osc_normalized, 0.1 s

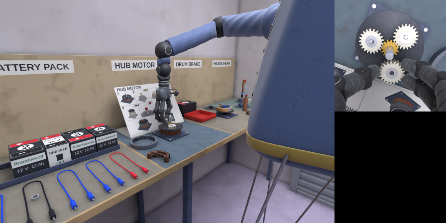R 670 -219 97, 1 0 -100, -11 99 0, 35, tips 0 -28 176, 15 28 178, -15 32 178. Base. Camera 89 565 386, 56 -79 -25, -82 -58 -2

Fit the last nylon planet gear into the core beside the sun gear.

[-0.003, -0.002, 0.001, 0.005, -0.012, -0.007, 0.74, 0.000, 0.000, 0.000, 0.000, 0.000, 0.000, 0.000, 0.000, 0.000, 0.000, 0.000, 0.000]
